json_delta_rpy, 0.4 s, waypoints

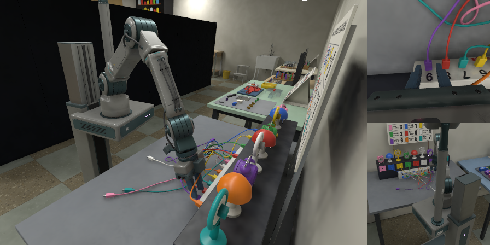R 615 -289 64, 34 -7 -94, 20 98 0, 31. Camera 728 -752 526, -32 85 -42, 93 37 4

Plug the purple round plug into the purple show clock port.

{"arm": {"position": {"x": -57.6, "y": 39.5, "z": 72.5}, "rotation": {"roll": 0.0, "pitch": 0.1, "yaw": 6.0}, "grip": 0.24}}
